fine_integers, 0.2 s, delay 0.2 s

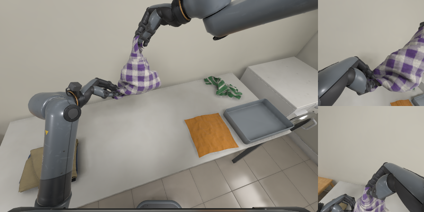R 561 63 1476, -22 67 -71, 95 31 0, 0, tips 14 40 124, 24 48 124, 6 50 126, -13 47 121. L 507 171 1288, 24 -77 -59, -95 -30 0, 0, tips 16 -42 122, 24 -57 125, 6 -58 124, -13 -53 121. Base. Head 0 52. Camera 125 1 1684, 62 0 -78, 0 -100 0
56142,6322,147571,-14342,-19738,-5978,0,1376,3952,12359,2354,4782,12405,560,5045,12635,-1261,4749,12053,50664,17094,128780,19430,-14212,9839,0,1614,-4229,12181,2443,-5739,12458,560,-5828,12419,-1306,-5267,12142,0,0,0,-7,9019

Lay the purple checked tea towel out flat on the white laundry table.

56226,6196,147542,-14320,-19734,-5963,0,2101,6972,10956,2183,3127,11617,560,3860,11990,-1213,4735,12042,50784,16908,128749,19436,-14154,9865,0,2049,-6450,11141,2350,-4210,11853,560,-4970,12032,-1314,-5252,12140,8,-1,-3,-27,9015
